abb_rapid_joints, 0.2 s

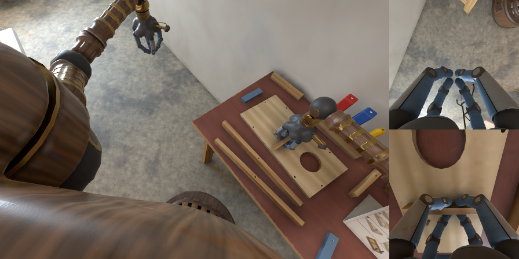R joints 57 59 -105 101 57 -83 -49, 610 -242 35, 0 0 -100, -17 99 0, 24, tips 0 -22 178, 20 -2 177, -2 22 177, -23 3 178. L joints 57 62 -68 69 56 -98 54, 748 565 184, 0 0 -100, -64 -76 0, 14, tips 0 17 179, 17 0 179, 0 -17 179, -17 0 179. Torso joints 453. Base. Camera 95 27 877, 41 18 -90, 41 -91 0
T_ROB_R: MoveAbsJ [56.8,59.3,-105.2,101.3,56.7,-82.8,-49.1], vmax, fine, tool0;
T_ROB_R: g_MoveTo 24.4;
T_ROB_R: Set_thumb [0.0,-21.6,177.9];
T_ROB_R: Set_index [20.3,-2.5,177.5];
T_ROB_R: Set_middle [-2.3,22.4,177.2];
T_ROB_R: Set_ring [-22.7,2.9,177.7];
T_ROB_L: MoveAbsJ [57.4,62.3,-68.5,69.3,56.4,-97.8,53.9], vmax, fine, tool0;
T_ROB_L: g_MoveTo 13.6;
T_ROB_L: Set_thumb [0.0,16.6,178.7];
T_ROB_L: Set_index [16.8,-0.3,178.6];
T_ROB_L: Set_middle [-0.1,-16.6,178.9];
T_ROB_L: Set_ring [-16.6,-0.2,179.1];
Set_torso [453.4];
Set_base [0.0,0.0,0.0];

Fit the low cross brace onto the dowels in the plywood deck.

T_ROB_R: MoveAbsJ [56.8,59.7,-104.8,102.0,57.1,-83.5,-48.9], vmax, fine, tool0;
T_ROB_R: g_MoveTo 9.4;
T_ROB_R: Set_thumb [0.0,-13.3,173.8];
T_ROB_R: Set_index [9.3,2.5,171.5];
T_ROB_R: Set_middle [1.7,11.5,172.2];
T_ROB_R: Set_ring [-9.8,-2.9,170.8];
T_ROB_L: g_MoveTo 13.2;
T_ROB_L: Set_thumb [0.0,16.5,178.6];
T_ROB_L: Set_index [17.1,-0.4,178.7];
T_ROB_L: Set_middle [-0.1,-16.4,179.2];
T_ROB_L: Set_ring [-17.2,-0.4,178.9];
